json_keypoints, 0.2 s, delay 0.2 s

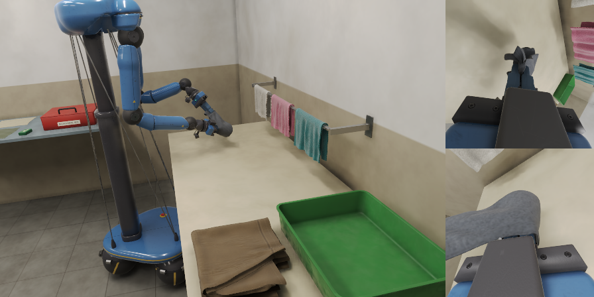R 507 -65 116, 86 33 -39, 15 -90 -41, 7. L 458 34 208, 55 -40 -73, 40 -64 65, 7. Base. Camera 159 -1850 702, 17 92 -36, 97 -21 -7
{"right": {"points": [403.2, -103.7, 162.2, 504.6, -52.5, 121.4, 508.8, -76.8, 110.2]}, "left": {"points": [391.8, 81.5, 295.7, 463.5, 25.2, 216.6, 452.8, 42.5, 199.1]}, "base": [0.0, 0.0, 0.000]}

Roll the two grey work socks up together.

{"right": {"points": [403.6, -105.1, 161.5, 506.6, -56.0, 122.7, 507.2, -72.6, 109.1]}, "left": {"points": [405.2, 81.7, 286.0, 474.0, 23.6, 206.0, 466.5, 36.6, 192.7]}}
